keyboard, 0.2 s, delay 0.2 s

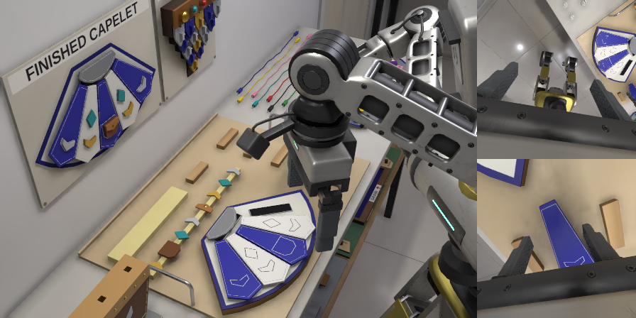R 176 919 1129, 0 100 -2, -78 2 63, 76. L 89 500 518, 0 100 0, -21 0 98, 110. Base. Camera 1800, 0 63 78, 100 0 0

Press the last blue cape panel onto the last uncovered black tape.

R> d2 f2 w7 q1
